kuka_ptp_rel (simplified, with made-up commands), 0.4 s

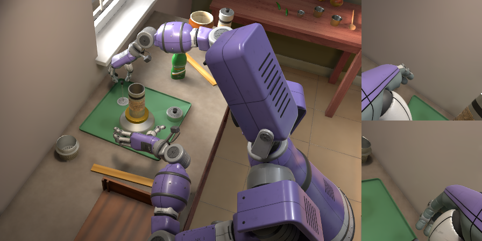R joints 127 68 -113 63 -64 43 153, 594 -493 137, 0 0 -100, 98 21 0, 27, tips 15 26 124, 21 68 125, 4 68 126, -13 68 122. L joints 78 8 -82 108 -13 -64 143, 471 -231 165, 25 -89 -37, -96 -27 0, 96, tips 15 36 106, 21 -129 107, 4 -131 108, -12 -130 105. Torso joints 386. Base. Camera 305 607 1166, 2 -67 -75, -99 -11 8

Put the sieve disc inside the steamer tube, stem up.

R: PTP_REL {A1 -1.68, A2 -0.26, A3 0.27, A4 -0.54, A5 0.88, A6 -1.20, A7 -0.99}
R: GRIP(13.7)
R: SET_thumb({thumb_x 0.1, thumb_y 3.9, thumb_z 0.0})
R: SET_index({index_x 0.0, index_y -5.0, index_z 0.0})
R: SET_middle({middle_x 0.0, middle_y -4.5, middle_z 0.1})
R: SET_ring({ring_x 0.0, ring_y -4.5, ring_z 0.1})
